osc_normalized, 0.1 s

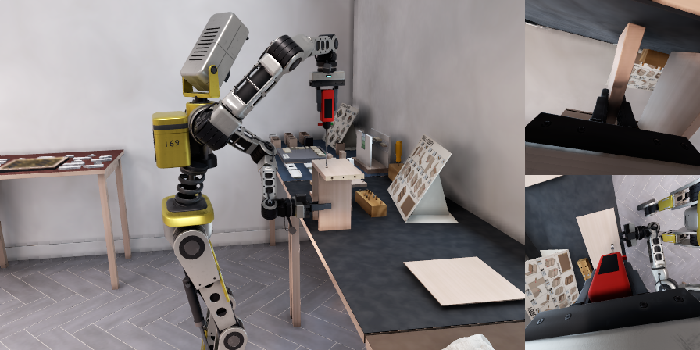R 459 -63 1246, 0 0 -100, -99 13 0, 42. L 462 -62 896, 99 -14 1, 14 99 0, 16. Base. Camera -107 -1569 1432, 21 94 -25, 97 -22 -3

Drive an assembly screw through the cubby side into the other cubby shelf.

[-0.002, 0.003, -0.022, 0.000, 0.000, 0.000, 0.42, 0.000, 0.000, 0.000, 0.000, 0.000, 0.000, 0.99, 0.000, 0.000, 0.000]
